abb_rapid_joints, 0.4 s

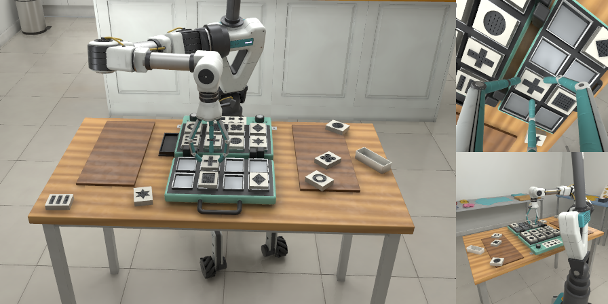R joints 126 63 -105 125 102 -90 84, 536 -274 79, 2 0 -100, 92 -40 2, 59, tips 0 -35 199, 31 18 199, -31 18 199. Torso joints 200. Base. Camera 1865 -729 976, -79 31 -53, 36 93 0
MoveAbsJ [126.1,62.9,-104.5,124.9,102.1,-89.6,84.1], vmax, fine, tool0;
g_MoveTo 58.6;
Set_thumb [0.0,-35.2,199.1];
Set_index [31.1,17.9,199.4];
Set_middle [-31.2,18.1,199.1];
Set_torso [200.4];
Set_base [0.0,0.0,0.0];

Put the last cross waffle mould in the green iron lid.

MoveAbsJ [124.6,62.4,-105.0,123.6,101.5,-89.0,83.3], vmax, fine, tool0;
g_MoveTo 48.6;
Set_thumb [0.0,-31.2,199.1];
Set_index [25.9,15.3,199.4];
Set_middle [-25.9,15.4,199.1];
Set_base [0.0,0.1,0.0];
